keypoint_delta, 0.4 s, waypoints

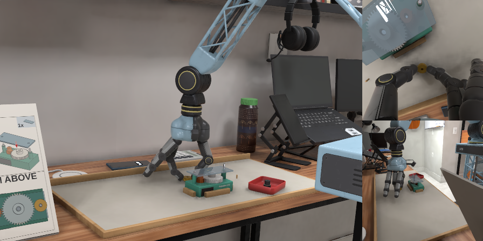R 36 381 1353, -1 100 0, -100 -1 -7, 20, tips 0 -24 176, 30 118 163, 0 19 177, -30 113 167. Base. Camera 422, 1 16 99, 100 -5 0

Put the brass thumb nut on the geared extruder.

R504474498484500501515500498t500509497i500487509m500489496r500496503 B500500500
